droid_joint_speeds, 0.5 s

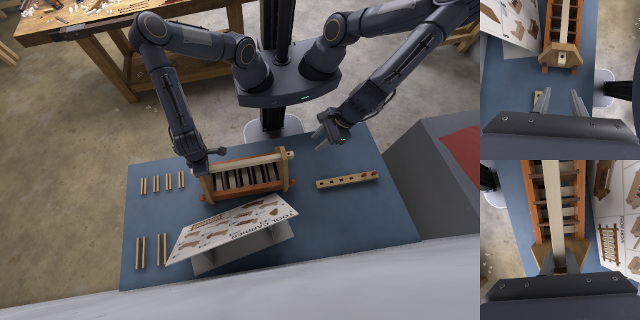R joints 52 37 40 96 -50 58 -81, 449 -399 174, 0 1 -100, 100 0 0, 20. L joints 17 46 50 101 -41 53 -40, 449 12 249, -1 -38 -93, -100 0 1, 38. Torso joints 590. Base. Camera 794 -241 947, -43 -3 -90, 15 98 -10

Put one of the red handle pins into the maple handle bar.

[0.00, -0.01, 0.00, 0.00, 0.01, 0.01, 0.00, 0.66, 0.01, 0.00, 0.00, 0.00, 0.00, 0.00, -0.01, 0.66, 0.000, 0.000, 0.000, 0.000]
